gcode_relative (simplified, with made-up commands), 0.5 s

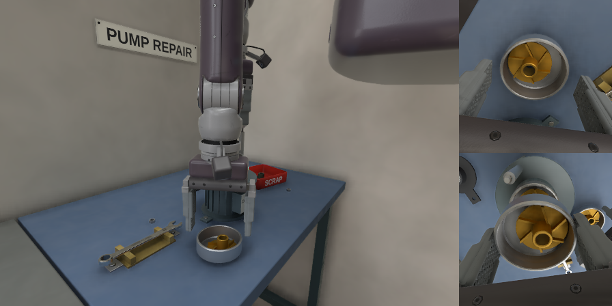R 382 8 231, 0 -1 -100, -96 27 -1, 82. L 295 145 54, -1 0 -100, 87 50 -1, 94. Base. Camera 56 447 276, 58 -79 -23, -80 -60 3

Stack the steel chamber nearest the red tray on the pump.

T1 G91 G1 X1.5 Y3.2 Z-1.9 A0.0 B0.0 C0.0 S69.0
T2 G91 G1 X-0.6 Y-0.3 Z0.2
